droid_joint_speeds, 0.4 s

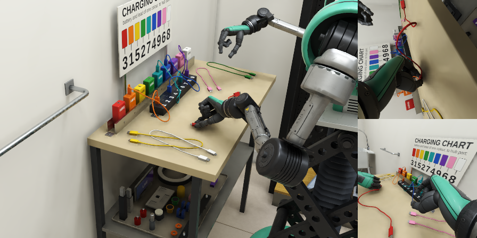R joints 1 44 13 96 106 -68 -38, 455 -302 162, 6 62 -78, 79 45 42, 14, tips 15 26 124, 15 67 126, 6 43 74, -10 40 66, -21 39 59. L joints 17 31 -62 111 -22 -48 -6, 436 12 17, 74 27 -62, -34 94 0, 1, tips 15 -34 124, 16 -56 126, 7 -44 68, -10 -41 61, -21 -40 55. Torso joints 309. Base. Camera 17 1188 744, 33 -80 -50, -91 -40 4

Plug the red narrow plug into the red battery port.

[0.00, 0.00, 0.00, -0.01, 0.00, 0.00, 0.00, 0.85, 0.000, 0.000, 0.000, 0.000, 0.000, 0.000, 0.000, 0.000, 0.000, 0.000, 0.000, 0.000, 0.000, 0.000, 0.000, 0.05, 0.03, 0.02, 0.13, 0.11, -0.11, -0.08, 1.00, -0.004, 0.035, 0.017, -0.007, -0.035, 0.018, 0.000, 0.000, -0.012, 0.001, -0.003, -0.007, -0.002, 0.000, -0.007, 0.000, 0.000, 0.000, 0.000]
